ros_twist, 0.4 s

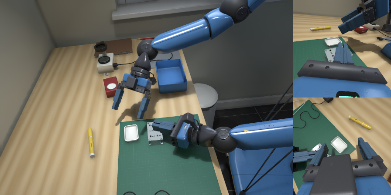R 714 79 86, 33 69 -65, 90 -43 1, 94. L 612 120 51, 91 -38 -17, -39 -92 0, 3. Camera 556 597 642, 12 -72 -69, -99 -7 -10

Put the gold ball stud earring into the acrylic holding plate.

right_twist: {linear: {x: 0.001, y: 0.000, z: 0.002}, angular: {x: 0.00, y: 0.00, z: 0.00}}
right_gripper: {position: 0.094}
left_twist: {linear: {x: 0.000, y: -0.001, z: -0.001}, angular: {x: 0.00, y: 0.00, z: 0.00}}
left_gripper: {position: 0.000}
